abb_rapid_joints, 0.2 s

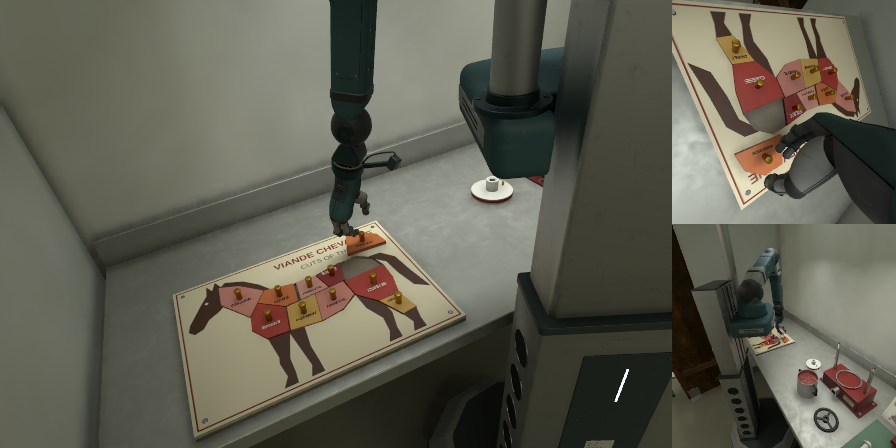R joints -73 60 111 -3 -68, 210 397 88, 51 -22 -83, -58 62 -53, 34, tips 15 22 124, 24 71 125, 7 72 126. Torso joints 828. Base. Camera -584 330 637, 81 12 -57, 5 -99 -14
MoveAbsJ [-72.7,60.1,111.4,-3.1,-67.8], vmax, fine, tool0;
g_MoveTo 34.3;
Set_thumb [14.9,22.3,124.5];
Set_index [23.5,71.1,125.4];
Set_middle [6.9,72.2,125.7];
Set_torso [827.7];
Set_base [0.0,0.0,0.0];

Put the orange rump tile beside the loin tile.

MoveAbsJ [-71.3,58.6,115.3,-11.6,-50.4], vmax, fine, tool0;
g_MoveTo 35.2;
Set_thumb [15.1,21.4,124.0];
Set_index [23.5,71.5,125.8];
Set_middle [6.9,72.5,125.7];
Set_base [0.1,0.0,0.0];
